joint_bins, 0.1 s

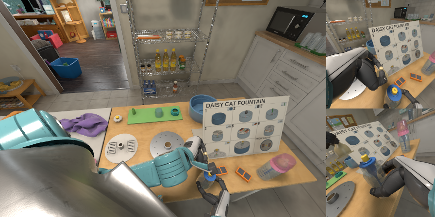R joints -23 -3 -25 104 -22 -10 81, 348 17 55, 41 80 -44, 89 -45 0, 53, tips 16 11 124, 21 79 125, 5 79 125. L joints 1 14 -43 139 -25 -86 89, 374 65 183, 37 -51 -78, -81 -58 0, 2, tips 18 -34 106, 18 -57 108, 7 -44 63. Torso joints 364. Base. Head 40 45. Camera 112 52 642, 54 45 -71, 64 -76 0

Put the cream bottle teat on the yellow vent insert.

128 128 128 128 128 128 128 100 128 128 128 128 128 128 128 128 128 131 130 124 127 135 133 122 0 128 128 128 128 128 128 128 128 128 128 128 128 128 128 128
